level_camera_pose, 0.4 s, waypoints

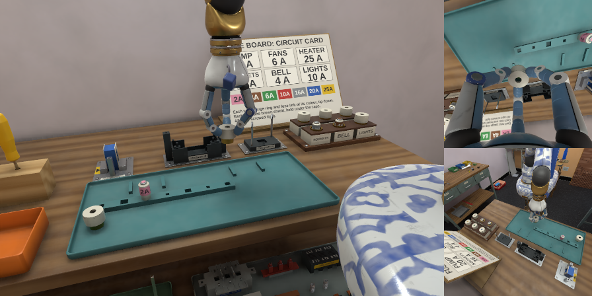R 3 226 581, -1 100 -1, -89 0 46, 31, tips 0 -22 146, 20 12 146, -21 12 146. Base. Camera 371, -2 43 90, 100 4 0
R501556395499600499411500546031t500500500i500500500m500500500 B500500500

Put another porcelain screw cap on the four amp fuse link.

R532556417500600500400500501016t500518491i477485486m524486487
